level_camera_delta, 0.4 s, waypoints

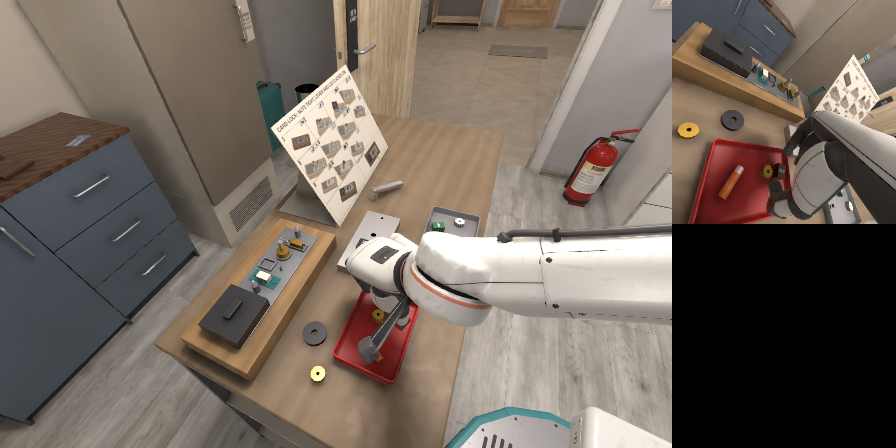R 50 525 311, 15 98 10, -56 0 83, 32, tips 24 31 167, 21 107 172, 9 62 105, -14 57 94, -30 55 85. Base. Camera 581, -5 70 71, 100 7 0

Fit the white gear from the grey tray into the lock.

R500500500500500500566t497454508i501541504m500500500r500501499l500500500 B500500500
